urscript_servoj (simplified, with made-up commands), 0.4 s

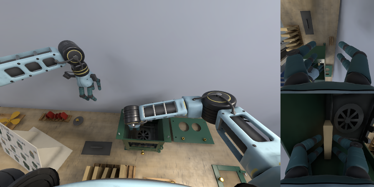R joints 72 8 -104 101 -128 81 99, 390 51 208, 30 0 -95, -95 -2 -30, 26, tips 19 -21 131, 19 21 131, -19 21 130, -19 -20 131. L joints 108 62 -106 109 -82 87 45, 454 269 386, 0 0 -100, 100 0 0, 55, tips 18 36 131, 19 -35 131, -19 -36 131, -19 36 131. Torso joints 852. Base. Camera 131 7 787, 64 4 -77, 6 -100 0
right: servoj([1.2652, 0.1384, -1.8076, 1.7589, -2.2366, 1.4133, 1.7351])
right: rq_move(196)
right: set_thumb([0.019, -0.021, 0.131])
right: set_index([0.019, 0.021, 0.131])
right: set_middle([-0.019, 0.021, 0.130])
right: set_ring([-0.019, -0.020, 0.131])
left: servoj([1.8795, 1.0803, -1.8478, 1.8999, -1.4376, 1.5226, 0.7921])
left: rq_move(130)
left: set_thumb([0.018, 0.036, 0.131])
left: set_index([0.019, -0.035, 0.131])
left: set_middle([-0.019, -0.036, 0.131])
left: set_ring([-0.019, 0.036, 0.131])
set_torso([0.852])
set_base([0.000, 0.000, 0.0000])

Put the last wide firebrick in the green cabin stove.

right: servoj([1.2793, 0.1006, -1.9210, 1.8600, -2.5207, 1.5071, 1.9539])
right: rq_move(192)
right: set_index([0.019, 0.022, 0.131])
right: set_middle([-0.019, 0.022, 0.130])
right: set_ring([-0.019, -0.022, 0.131])
left: rq_move(131)
left: set_thumb([0.018, 0.035, 0.131])
set_base([0.000, 0.000, 0.0001])
